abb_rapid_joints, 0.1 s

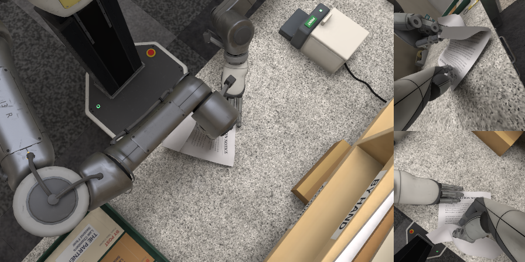R joints 76 41 -93 115 85 -66 86, 451 -41 95, -74 3 -67, 67 8 -74, 0, tips 17 43 135, 19 57 136, 7 49 68, -12 47 60. L joints 53 49 -100 121 11 -52 48, 479 103 1, 15 23 -96, -50 86 13, 40, tips 30 -105 101, 29 -155 104, 5 -166 109, -19 -157 105. Torso joints 850. Camera 623 -233 953, -15 17 -97, 75 66 -1
T_ROB_R: MoveAbsJ [76.0,40.6,-93.4,114.9,85.4,-66.1,85.5], vmax, fine, tool0;
T_ROB_R: g_MoveTo 0.0;
T_ROB_R: Set_thumb [17.2,43.3,135.2];
T_ROB_R: Set_index [19.1,56.7,136.1];
T_ROB_R: Set_middle [6.8,48.8,67.7];
T_ROB_R: Set_ring [-11.5,46.9,60.2];
T_ROB_L: MoveAbsJ [53.3,49.4,-100.4,121.5,11.0,-52.4,48.5], vmax, fine, tool0;
T_ROB_L: g_MoveTo 39.6;
T_ROB_L: Set_thumb [30.4,-104.6,101.2];
T_ROB_L: Set_index [28.9,-155.2,104.3];
T_ROB_L: Set_middle [4.6,-165.5,109.5];
T_ROB_L: Set_ring [-19.0,-156.7,105.2];
Set_torso [849.6];

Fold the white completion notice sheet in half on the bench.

T_ROB_R: MoveAbsJ [76.9,36.0,-92.3,105.5,95.0,-70.6,78.5], vmax, fine, tool0;
T_ROB_R: g_MoveTo 0.5;
T_ROB_R: Set_thumb [18.2,57.0,130.4];
T_ROB_R: Set_index [19.9,43.1,131.0];
T_ROB_R: Set_middle [6.8,47.9,67.8];
T_ROB_R: Set_ring [-11.6,47.0,60.2];
T_ROB_L: MoveAbsJ [53.6,49.2,-100.6,121.5,11.6,-52.8,48.5], vmax, fine, tool0;
T_ROB_L: g_MoveTo 38.2;
T_ROB_L: Set_thumb [30.8,-104.5,100.6];
T_ROB_L: Set_index [28.9,-154.6,104.9];
T_ROB_L: Set_middle [4.6,-162.5,113.4];
